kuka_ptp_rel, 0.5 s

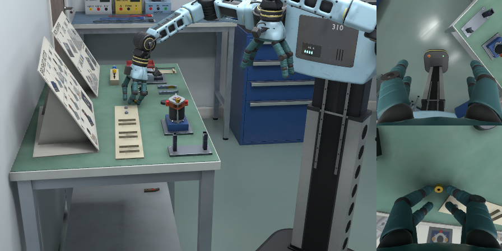R joints 70 105 -93 90 -86 52 95, 343 -640 21, 24 -9 -97, 37 93 0, 24, tips 19 -20 131, 19 20 131, -19 20 131, -19 -20 131. L joints 106 6 -80 84 -75 103 -9, 408 -52 273, 0 0 -100, 0 -100 0, 112, tips 19 66 131, 19 -66 131, -19 -66 131, -19 66 131. Torso joints 747. Base. Camera 1591 556 657, -74 -55 -40, -60 80 2

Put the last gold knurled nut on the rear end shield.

R: GRIP(0.0)
R: SET_thumb({thumb_x 0.0, thumb_y 5.7, thumb_z -0.4})
R: SET_index({index_x 0.0, index_y -5.4, index_z -0.5})
R: SET_middle({middle_x 0.0, middle_y -5.5, middle_z -0.5})
R: SET_ring({ring_x 0.0, ring_y 7.1, ring_z -0.1})
